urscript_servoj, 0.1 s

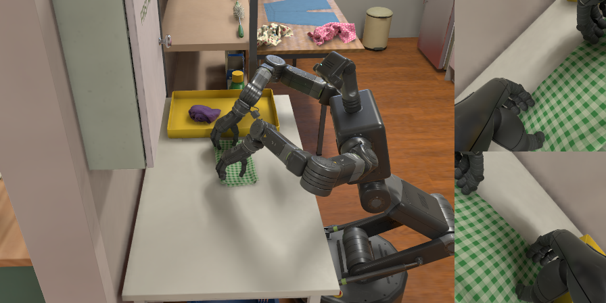R joints 122 22 -90 98 -105 73 -122, 565 19 900, 1 0 -100, 92 39 1, 46, tips 15 16 125, 21 76 125, 4 76 125, -12 77 121, -27 77 109. L joints -35 127 65 119 79 -69 67, 528 206 901, 1 0 -100, -100 2 -1, 45, tips 15 -17 124, 21 -76 125, 4 -77 125, -13 -77 121, -27 -81 109. Torso joints 121. Base. Camera 431 1618 1976, 7 -82 -57, -100 -7 -2
servoj([2.1255, 0.3786, -1.5664, 1.7154, -1.8381, 1.2705, -2.1300]) # right
rq_move(134) # right
set_thumb([0.015, 0.016, 0.125]) # right
set_index([0.021, 0.076, 0.125]) # right
set_middle([0.004, 0.076, 0.125]) # right
set_ring([-0.012, 0.077, 0.121]) # right
set_little([-0.027, 0.077, 0.109]) # right
servoj([-0.6142, 2.2097, 1.1374, 2.0842, 1.3821, -1.1983, 1.1689]) # left
rq_move(136) # left
set_thumb([0.015, -0.017, 0.124]) # left
set_index([0.021, -0.076, 0.125]) # left
set_middle([0.004, -0.077, 0.125]) # left
set_ring([-0.013, -0.077, 0.121]) # left
set_little([-0.027, -0.081, 0.109]) # left
set_torso([0.121])
set_base([0.000, 0.000, 0.0000])

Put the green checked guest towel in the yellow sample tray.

servoj([2.1125, 0.3805, -1.5742, 1.7213, -1.8530, 1.2593, -2.1254]) # right
rq_move(155) # right
set_thumb([0.015, 0.020, 0.125]) # right
set_index([0.021, 0.071, 0.125]) # right
set_middle([0.004, 0.071, 0.125]) # right
set_ring([-0.012, 0.072, 0.121]) # right
set_little([-0.027, 0.072, 0.109]) # right
servoj([-0.6277, 2.2114, 1.1263, 2.0939, 1.3596, -1.1867, 1.1902]) # left
rq_move(156) # left
set_thumb([0.015, -0.021, 0.124]) # left
set_index([0.021, -0.071, 0.125]) # left
set_middle([0.004, -0.072, 0.125]) # left
set_ring([-0.013, -0.072, 0.121]) # left
set_little([-0.027, -0.077, 0.109]) # left
set_base([0.000, 0.000, -0.0001])
